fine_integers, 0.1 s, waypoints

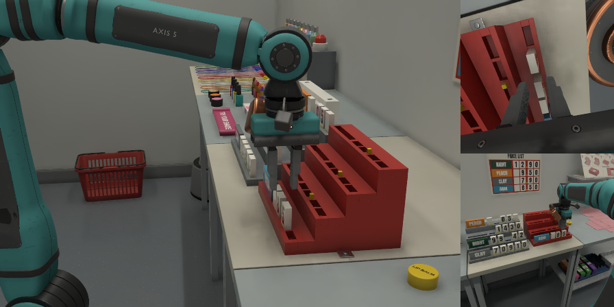R 542 33 97, 0 0 -100, -95 -30 0, 26. Camera 624 -823 432, -19 93 -31, 98 20 -1
54182,3251,9747,-25310,18572,-35,2577

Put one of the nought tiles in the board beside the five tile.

50980,11316,10123,-25380,18595,-16,2577
